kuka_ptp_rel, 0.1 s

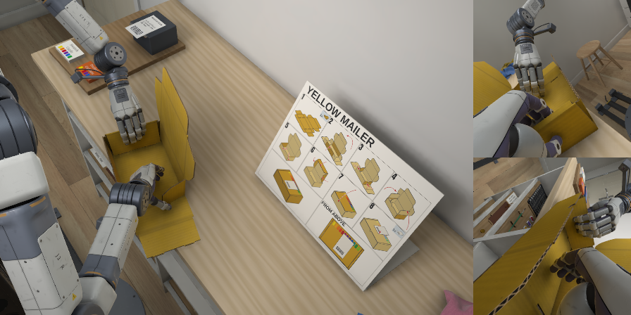R joints -13 35 -40 115 17 -34 -46, 352 -93 885, 54 -6 -84, 15 99 2, 78, tips 15 0 124, 21 93 125, 4 94 125, -13 93 122, -27 92 108. L joints 72 42 -127 90 -20 33 59, 376 122 901, -7 -24 -97, 26 93 -25, 15, tips 16 -41 120, 22 -70 125, 4 -71 124, -13 -70 122, -27 -71 109. Torso joints 899. Base. Camera 72 -798 1907, 38 51 -77, 80 -60 0

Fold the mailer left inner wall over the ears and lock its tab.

R: PTP_REL {A1 -1.91, A2 -0.46, A3 2.28, A4 3.61, A5 -0.98, A6 -2.99, A7 2.91}
R: GRIP(78.7)
L: PTP_REL {A1 0.01, A2 0.05, A3 0.00, A4 0.05, A5 -0.01, A6 0.00, A7 -0.03}
L: GRIP(0.3)
